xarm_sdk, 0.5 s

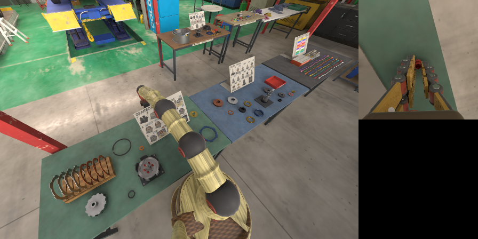R 823 251 35, 0 -1 -100, 100 1 0, 11. Base. Camera 53 176 927, 56 -16 -81, -27 -96 0
arm.set_servo_cartesian([822.7, 251.1, 34.7, 179.8, 0.5, 90.4])
arm.set_gripper_position(69)
base.move(0.0, 0.0, 0.0)

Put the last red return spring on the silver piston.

arm.set_servo_cartesian([822.2, 250.9, 36.4, 179.8, 0.5, 90.4])
arm.set_gripper_position(0)
